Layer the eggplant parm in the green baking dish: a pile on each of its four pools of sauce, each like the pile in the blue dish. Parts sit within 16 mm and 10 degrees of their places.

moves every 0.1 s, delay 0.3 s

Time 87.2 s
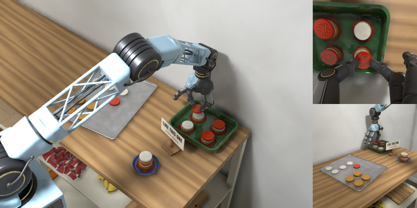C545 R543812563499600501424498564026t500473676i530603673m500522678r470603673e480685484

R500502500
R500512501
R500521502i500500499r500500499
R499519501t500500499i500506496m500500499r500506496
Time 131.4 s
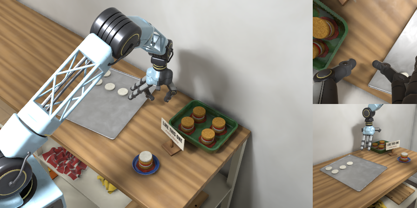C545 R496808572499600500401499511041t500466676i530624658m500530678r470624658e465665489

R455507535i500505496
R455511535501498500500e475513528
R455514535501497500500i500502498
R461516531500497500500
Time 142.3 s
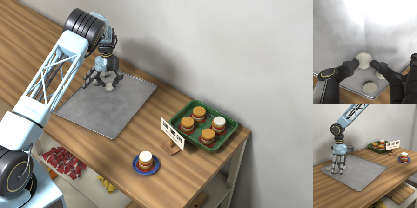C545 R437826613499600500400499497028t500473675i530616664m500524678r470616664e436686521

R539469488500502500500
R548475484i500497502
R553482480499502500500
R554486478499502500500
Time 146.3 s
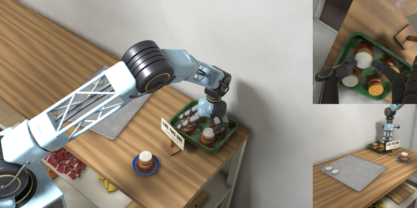C545 R551813529499600500402499517040t500468676i530624658m500530678r470623659e489674461

R485490522i500502498r500502498
R476495534500499500500
R469496541r500503497
R464497544500499500500
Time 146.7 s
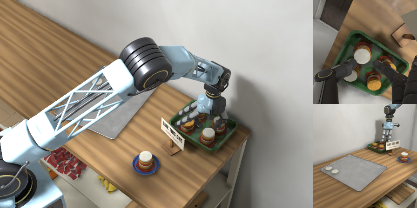C545 R549808531499600501402499517041t500467676i530623659m500531678r470623659e488672461

R463498544500499500500
R463499543500498500500
R462499541
R460499540500498500500
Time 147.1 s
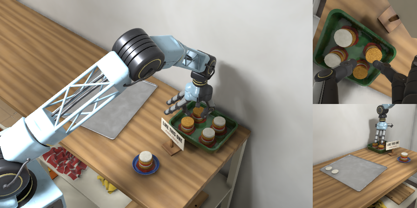C545 R537807548499600500401499516041t500467676i530623659m500531678r470622659e482671470

R459499539
R458500538500498500500
R457500537
R456501536500498501500
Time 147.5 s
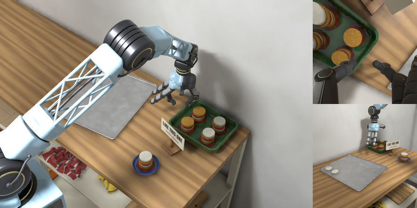C545 R521807564499600500401499514041t500467676i530623659m500531678r470622659e475671481

R455501535
R454502534501498500500
R453502533501498500500
R453502532500498500500e475502524
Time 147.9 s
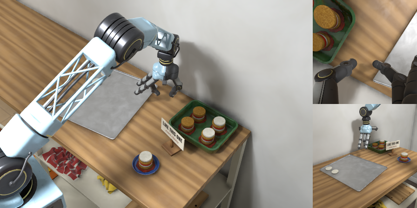C545 R503807579499600500401499511041t500467676i530623659m500531678r470622659e467672491

R453502530500498500500
R451503529500498500500
R451503528500498500500
R451504527
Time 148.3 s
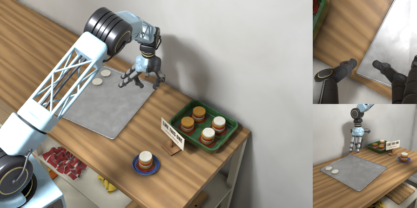C545 R484808592499600500400499509041t500467676i530623659m500531678r470622659e458672500

R451505526501498500500
R450505524
R449505523500498500500
R448506522
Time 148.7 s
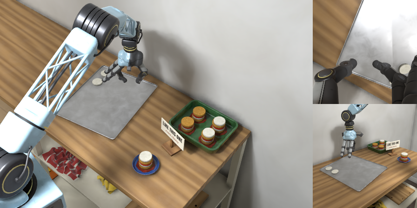C545 R464810603499600500400499507041t500467676i530623659m500531678r470622659e448674509

R448508521
R448510520501499501500
R450512518501498501500
R458514516
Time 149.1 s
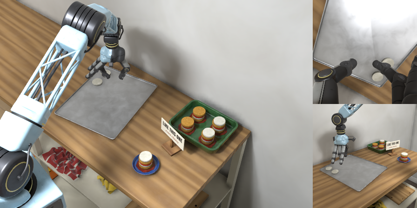C545 R442812612499600500400499505041t500467676i530623659m500531678r470622659e437677516

R469514513500499500500
R483509507
hold
hold
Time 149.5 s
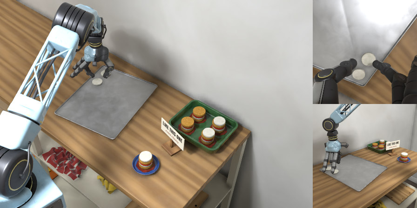C545 R424817619499600500400499503041t500467676i530623659m500531678r470622659e427682523

hold
R500502503
R500506506
R500513505
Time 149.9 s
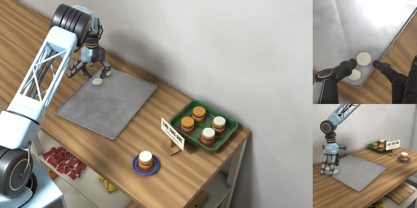C545 R421819620499600500400499503041t500467676i530623659m500531678r470622659e425684525

R500518503t500501500i500502498m500499500r500503498
R500517500t500505500m500496500
R500512500
R500505499t500505500m500496500
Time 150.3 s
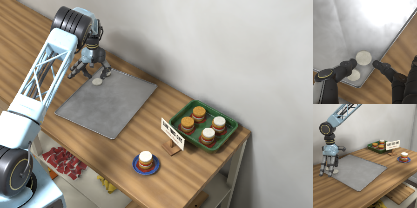C545 R421822622498600500400498502041t500467676i530623659m500531678r470622659e424687526

R500502499t500505500m500496500
Rm500496500
Rt500501500m500499500
Rt500502500i500501499m500496499r500498502
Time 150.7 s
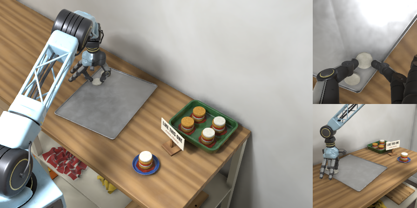C545 R421826622499600500400499503032t500472676i530622659m500526678r470624657e424691528

Rt500503499i500497502m500494498r500493506
R500500499i500495504r500493506
R500494499t500502499i500495504r500492506
R502485499i500498502r500492506
R509472496i500499500r500492506
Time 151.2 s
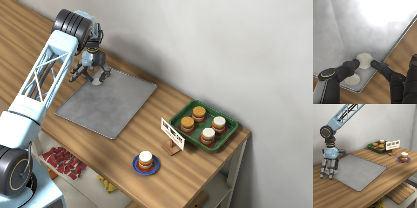C545 R421826622499600500400499502027t500475675i530618663m500525678r470621660e424690528

R519465490r500492505
R532467484i500499501r500493504
R542475479i500494504r500495503
R547482476i500494504r500496503
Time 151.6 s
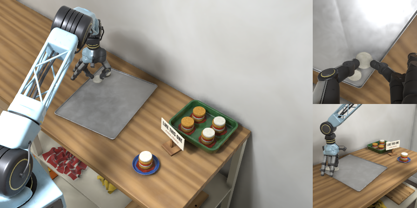C545 R423819621499600500400499502027t500474675i530612667m500524677r470611667e425686526

R549486475i500499500
R549488475i500507495r500497501
R550491475r500499500
R550493475r500499500
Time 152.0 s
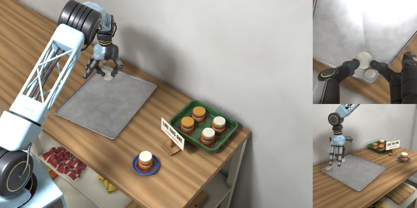C545 R440809613499600500400499502026t500474675i530604673m500524677r470605672e434676518

R550494474
R550495474
R550496474
R551497475
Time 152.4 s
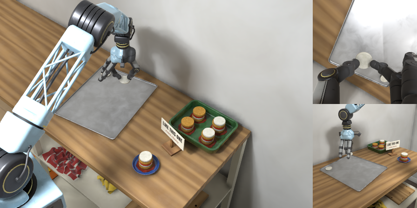C545 R460806603498600500400498502026t500474675i530608670m500524677r470602672e445672509

R551498475
R551498474
R550499474
R550499474500500499500
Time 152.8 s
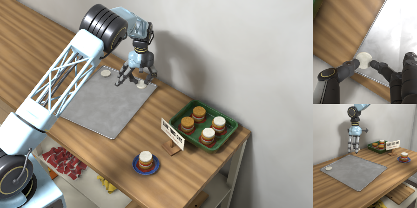C545 R481804593498600500400498502026t500474675i530608670m500524677r470602673e455670501

R551500475
R551500475
R550501474
R550501474
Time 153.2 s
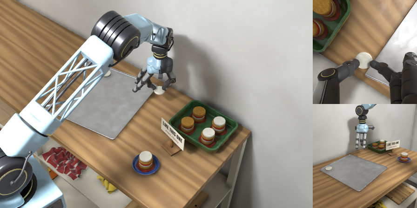C545 R501804583499600500400499502026t500474675i530608670m500524677r470602673e465672493

R550501474
R551502475
R549504475
R542504479
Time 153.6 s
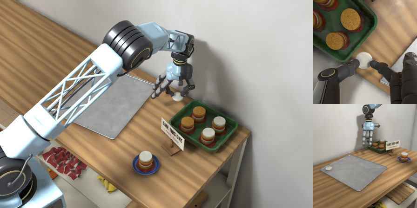C545 R522804573499600500400499502026t500474675i530608670m500524677r470602673e474675486

R532504483
R517502491
R506501497
hold
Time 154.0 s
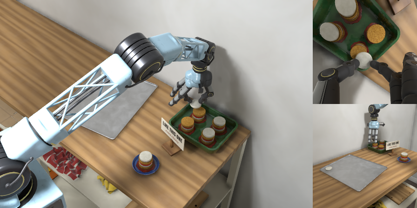C545 R541806564498600500400498502026t500474675i530608670m500524677r470602673e482682480

hold
R500512501
R499523501i500505496r500501500
R499522501t500500499i500510493m500499500r500506497
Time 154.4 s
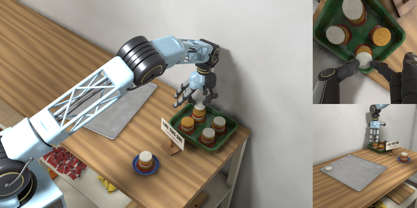C545 R544806562499600500400499502026t500474675i530608670m500524677r470602673e483684479

R500509501t500496500i500508494m500504500r500515491
R500501500t500493501i500515488m500507501r500516489
Ri500511491m500507501r500513490
Ri500510492
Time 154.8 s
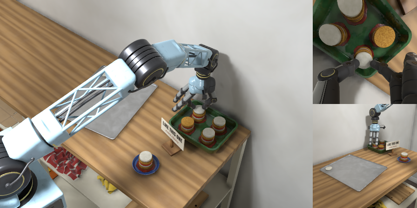C545 R544813563499600500400499502027t500474675i530611668m500524677r470606671e484688481

Ri500505496m500502500r500505496
Ri500504496
Rr500505496
R500496500i500503497r500504496
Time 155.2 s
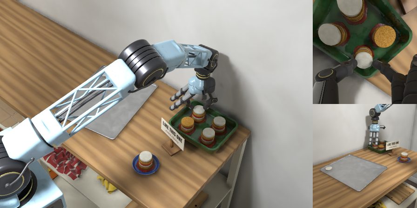C545 R544813563499600500400499502039t500468676i530622660m500530678r470618663e484688481

R500489499i500505496
R495485503i500503497
R485487510500499500500i500502498
R472492520
